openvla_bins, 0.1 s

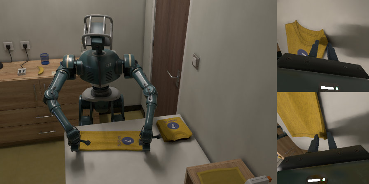R -395 367 1839, -4 54 84, 2 84 -54, 27. L 44 369 1861, -4 54 84, 3 84 -54, 27. Base. Camera 2077, 3 -86 -51

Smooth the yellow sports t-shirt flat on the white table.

128 128 127 126 129 128 86 128 128 128 127 129 127 86 128 128 128
